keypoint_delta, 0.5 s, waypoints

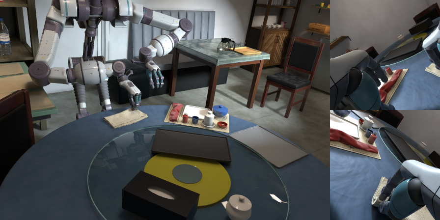R -120 761 1599, 8 99 -7, 71 -10 -70, 0, tips 22 48 153, 30 68 155, 6 67 154. L -1 669 1763, 24 90 -37, -49 44 75, 56, tips 21 -20 153, 30 -96 154, 6 -96 154. Base. Camera 794, 4 43 90, 100 -9 0

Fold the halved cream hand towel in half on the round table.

R470500507501499502505499507t502519493i499485494m500496498 L500500500498502503503498496t500500500i500500500m500500500 B500500500
